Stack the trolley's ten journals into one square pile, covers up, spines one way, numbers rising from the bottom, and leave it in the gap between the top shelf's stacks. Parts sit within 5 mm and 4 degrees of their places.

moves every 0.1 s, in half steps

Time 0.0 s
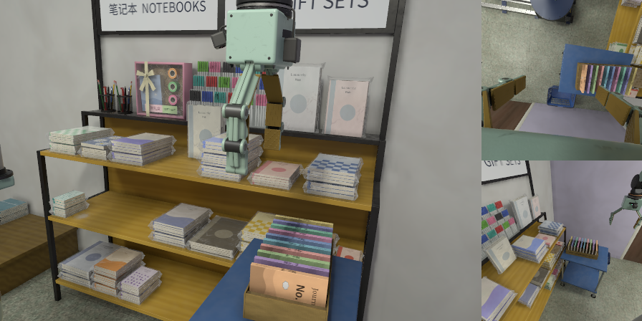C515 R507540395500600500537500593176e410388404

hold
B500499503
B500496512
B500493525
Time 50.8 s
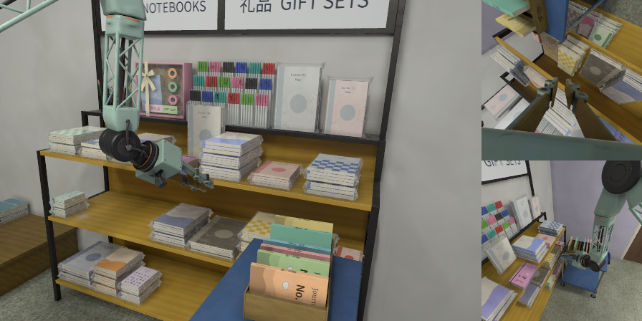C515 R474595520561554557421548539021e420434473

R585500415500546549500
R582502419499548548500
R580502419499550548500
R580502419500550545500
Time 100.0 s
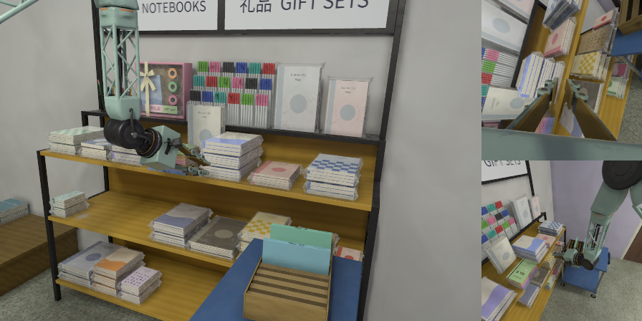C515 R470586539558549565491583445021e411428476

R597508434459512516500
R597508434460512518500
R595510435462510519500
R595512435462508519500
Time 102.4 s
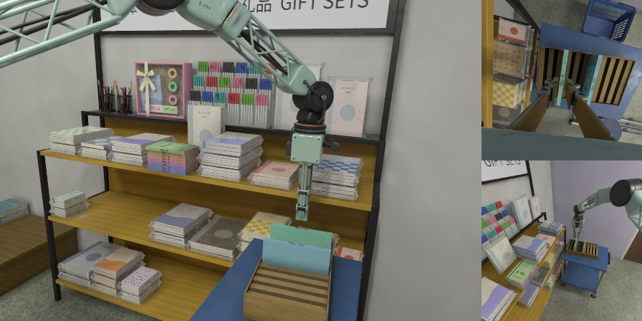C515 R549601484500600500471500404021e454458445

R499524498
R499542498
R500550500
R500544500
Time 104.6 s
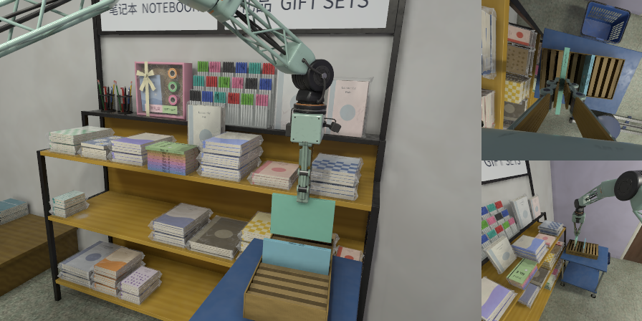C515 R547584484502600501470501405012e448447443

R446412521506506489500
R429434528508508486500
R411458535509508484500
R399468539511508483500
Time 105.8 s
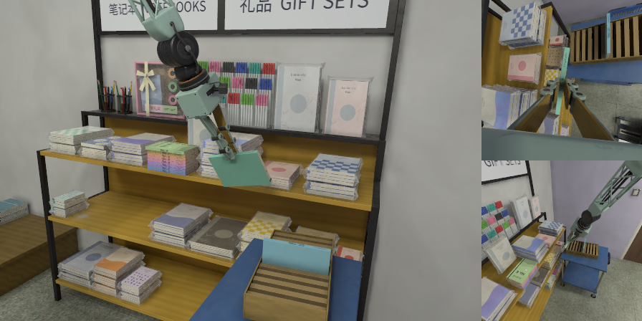C515 R490562508544585530465547419012e395396442

R399480554523502489500
R392478566526498490500
R397478560527494492500
R398478563529490493500
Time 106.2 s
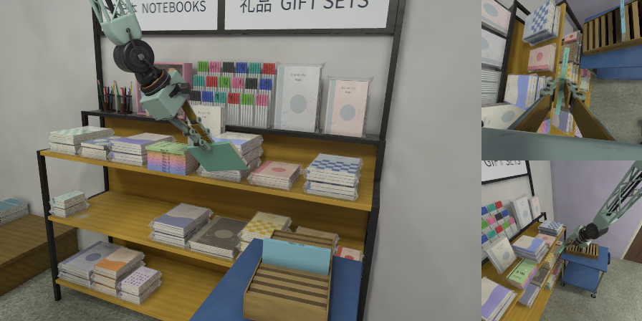C515 R470557518553573544470564429012e384391445

R399480565531488492500
R403480566531486492500
R404480568532484494500
R405480569533482496500
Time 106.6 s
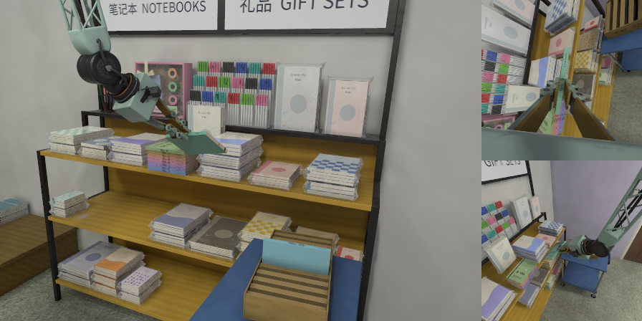C515 R449553531554558562480580443012e378392452

R408478572535480497500
R411478574535480497500
R413484579536478499500
R418492581538478498500
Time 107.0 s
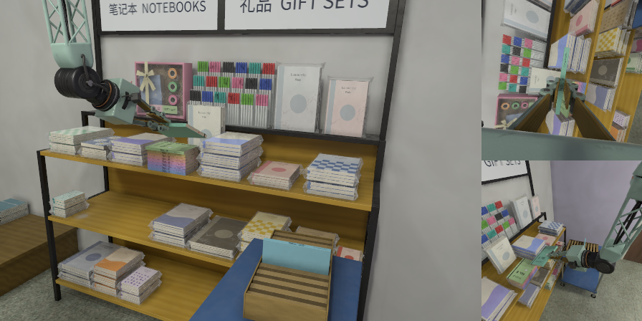C515 R430548545547540579488591461012e378398464

R436510579535480497500
R457530571531484497500
R472544565528488495500
R484554558526490494500
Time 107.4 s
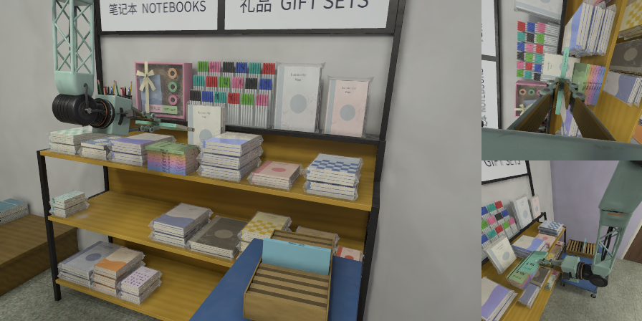C515 R420552560540522589493598480012e386416484

R494562552523494493500
R501568547521496494500
R505570545519498495500
R507572545519498493500
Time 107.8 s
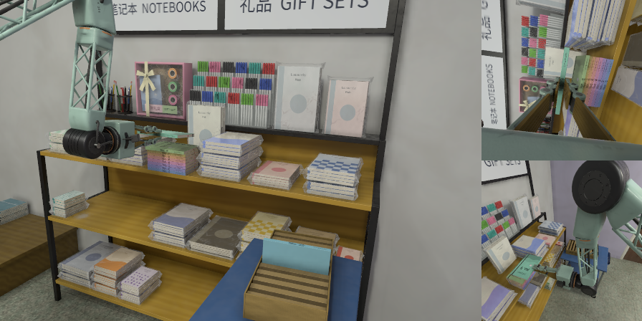C515 R419565570538507592497600494012e395442503

R506564538515500494500
R506550528511500496500
R503528514506500498500
hold
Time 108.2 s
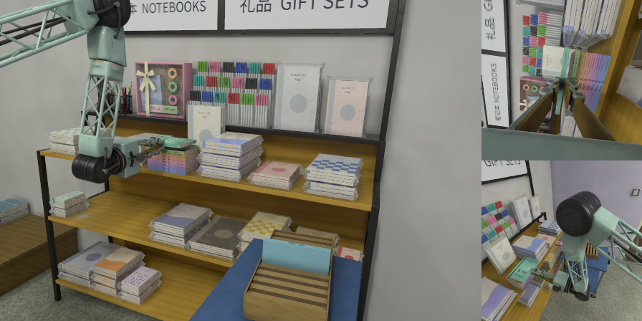C515 R420575575538497593501600503012e399461513

hold
R500498500
hold
R500500500502500499500
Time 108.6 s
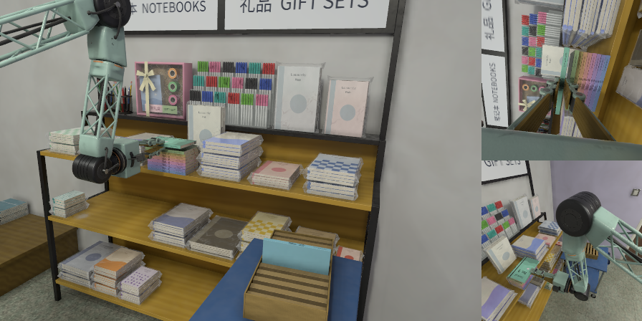C515 R420575576537498593501600502012e399460512

R500500500
R501506504
R503512507502500499500
R505516513
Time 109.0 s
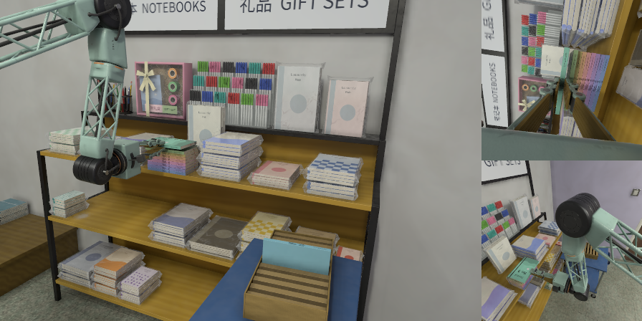C515 R421577576537497593501600502012e399462513

R507512517
R507508519
R507502517
R506502515
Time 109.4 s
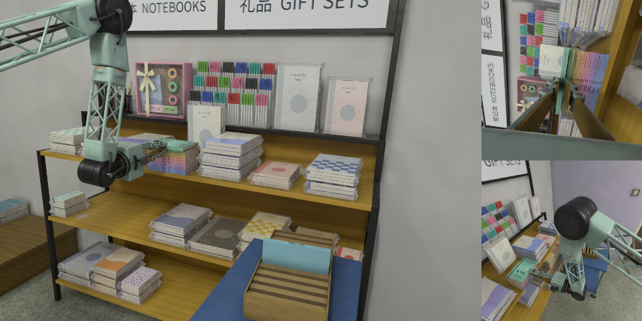C515 R422578580537497593501600503012e399464514

R504504509500500500510
R502504506500500500508
hold
hold
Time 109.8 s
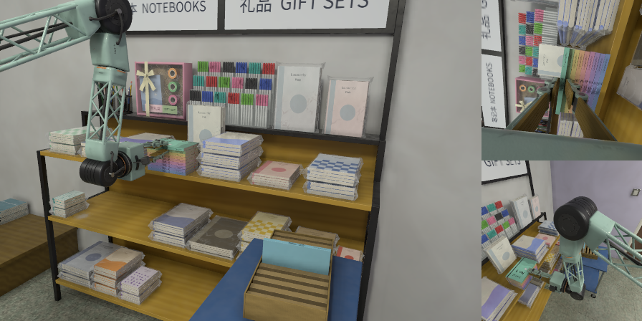C515 R423579581537497593501600503021e399464514

hold
hold
R496500489
R490500474
R486500452500502500500
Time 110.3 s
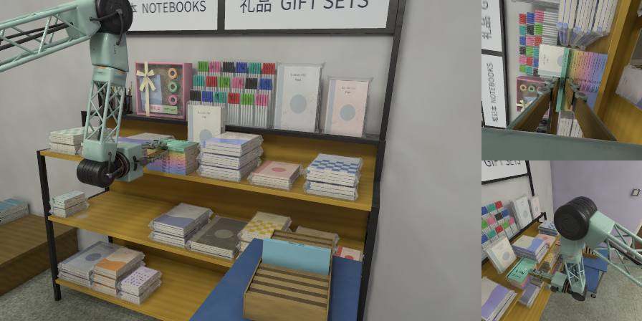C515 R421579578538497593501600502021e399464514

R491502437496504500500
R524502429486508497500
R561502425475514497500
R584502424469518497500
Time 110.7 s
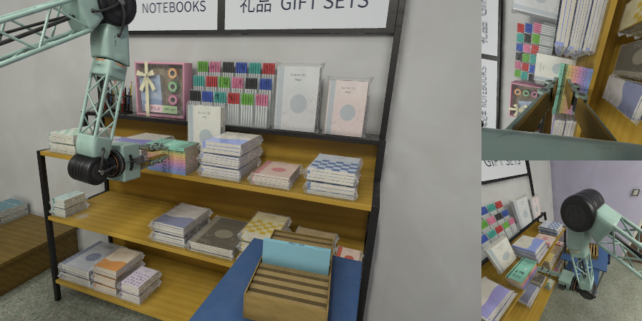C515 R428580563544508589502600491021e404459508

R589502425465518499500
R591506424462518502500
R591506424461518504500
R587506425461518504500
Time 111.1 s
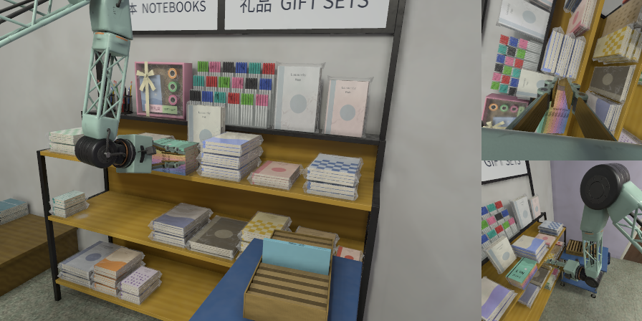C515 R446581548554527580500595468021e409442492

R588506423460516507500
R588508423461516509500
R587508421459514510500
R586512423459514512500
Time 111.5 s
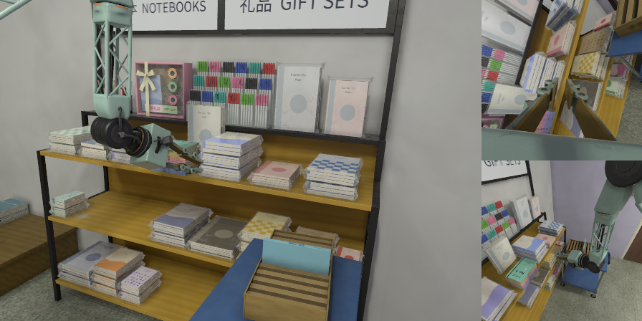C515 R464583532559547566493584446021e411426475

R585512422460512513500
R585512422461512515500
R585510422462510517500
R583512422464510518500
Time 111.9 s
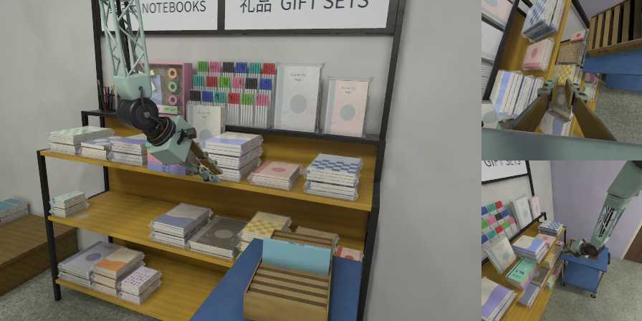C515 R482585516556567549482567428021e411416460

R583514422464508518500
R583516422467506519500
R583516422468506521500
R583518422469504521500
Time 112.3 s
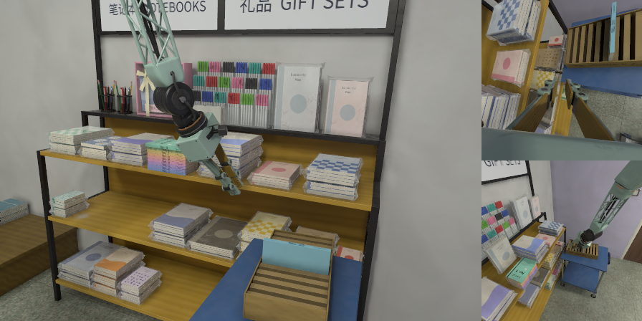C515 R499589500547583531472547416021e415413449

R582518425472500522500
R583520422473498524500
R585522420475498525500
R586520417480496525500
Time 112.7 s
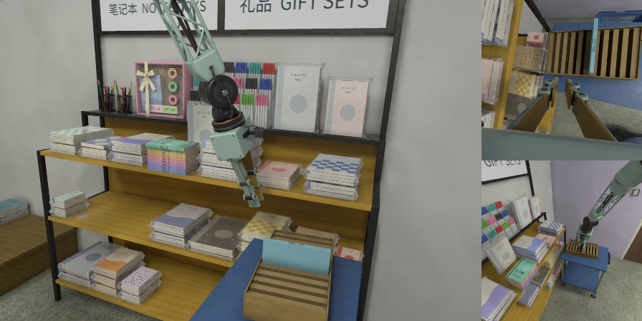C515 R515593485531594516468526409021e424418442

R588522412480496525500
R581526421480494527500
R579528422482494526500
R576528425483494524500
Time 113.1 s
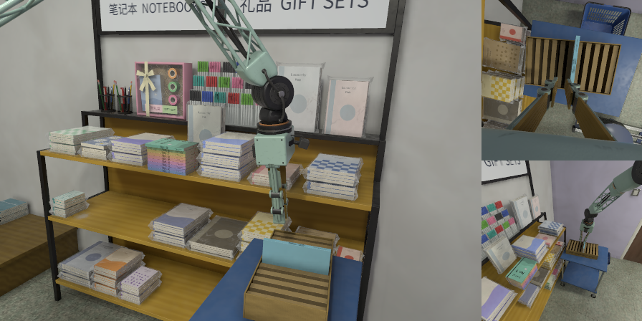C515 R532598468511599505468509405021e440431435

R568524437486494520500
R549518455491496514500
R531512471495498508500
R513506489
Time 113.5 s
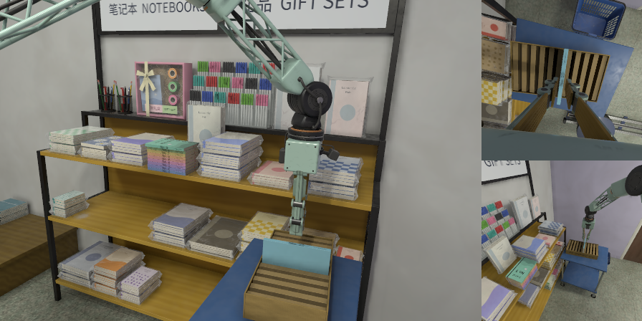C515 R541601459499600501471500404021e451445431

hold
hold
R500500500499500498500
R500500500
R500502500
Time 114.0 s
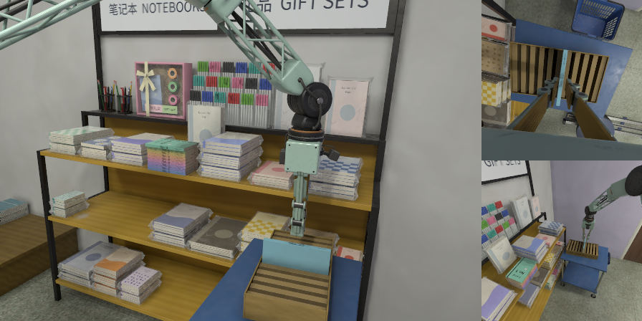C515 R541601459500600500471500404021e451445431

R499510503
R501522502
R500540500
R500550500
